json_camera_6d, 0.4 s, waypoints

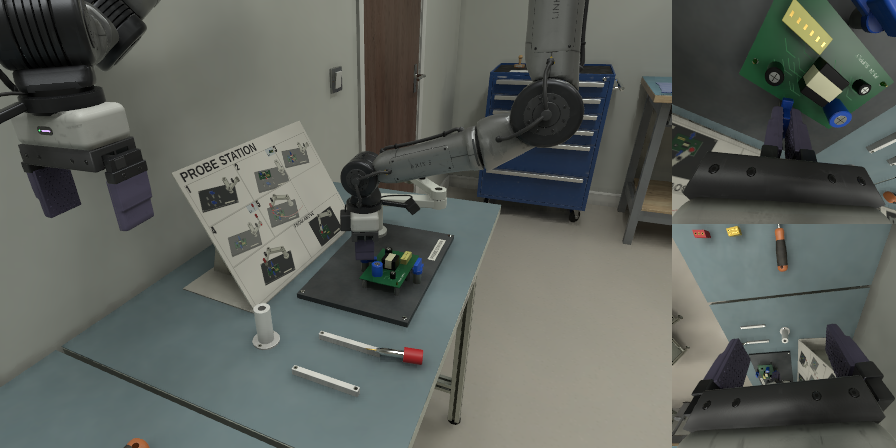R -249 -18 461, 4 90 44, -93 -13 35, 94. L 60 59 927, 4 90 44, -2 44 -90, 8. Base. Camera 523, -4 -90 -44
{"right": {"position": [-0.249, -0.018, 0.461], "rotation": [-0.372, 0.424, -0.826, -0.927, -0.132, 0.350], "gripper": 0.094}, "left": {"position": [0.060, 0.059, 0.927], "rotation": [0.999, -0.027, -0.038, -0.022, 0.445, -0.895], "gripper": 0.008}, "base": [0.000, 0.000, 0.000]}

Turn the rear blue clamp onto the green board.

{"right": {"position": [-0.249, -0.018, 0.461], "rotation": [-0.372, 0.425, -0.825, -0.927, -0.131, 0.351], "gripper": 0.094}, "left": {"position": [0.062, 0.059, 0.927], "rotation": [0.898, 0.161, -0.408, -0.437, 0.415, -0.798], "gripper": 0.000}, "base": [0.000, 0.000, 0.000]}
